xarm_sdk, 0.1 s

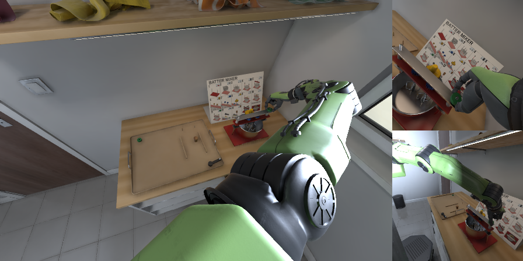R 255 -765 194, 1 1 -100, 98 -20 1, 8, tips 3 31 124, 25 63 126, 7 45 70, -10 42 61. Base. Head -41 53. Camera 107 -49 739, 46 -40 -80, -65 -76 0
arm.set_servo_cartesian([254.6, -764.8, 193.8, 179.7, -0.8, 78.4])
arm.set_gripper_position(70)
arm.move_thumb(3.3, 31.0, 124.4)
arm.move_index(25.0, 62.6, 125.5)
arm.move_middle(6.8, 45.1, 69.6)
arm.move_ring(-9.9, 41.7, 61.4)
base.move(0.0, 0.0, 0.0)
head.move(-40.8, 52.7)

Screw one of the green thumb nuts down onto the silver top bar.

arm.set_servo_cartesian([253.9, -764.8, 194.2, 179.7, -0.7, 78.3])
arm.set_gripper_position(0)
arm.move_thumb(16.8, 44.5, 119.9)
arm.move_index(19.7, 49.9, 120.6)
arm.move_ring(-9.9, 41.7, 61.1)
